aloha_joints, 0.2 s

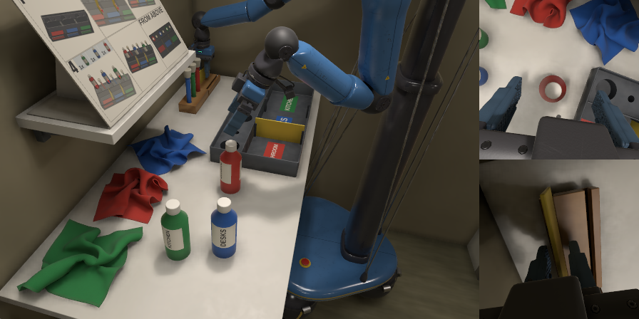R joints 6 46 27 0 -73 84, 654 -278 52, 0 0 -100, -100 0 0, 27. L joints 30 -18 144 9 -100 -17, 358 336 234, 46 8 -88, 17 -99 0, 94. Torso joints 767. Base. Camera 164 1080 704, 18 -77 -62, -97 -25 3
[0.528, -0.311, 2.512, 0.165, -1.738, -0.291, 1.00, 0.108, 0.799, 0.471, 0.001, -1.272, 1.465, 0.28, 0.767, 0.000, 0.000, 0.000]

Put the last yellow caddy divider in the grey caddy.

[0.528, -0.311, 2.512, 0.166, -1.738, -0.291, 1.00, 0.108, 0.795, 0.482, 0.001, -1.279, 1.474, 0.00, 0.767, 0.000, 0.000, 0.000]
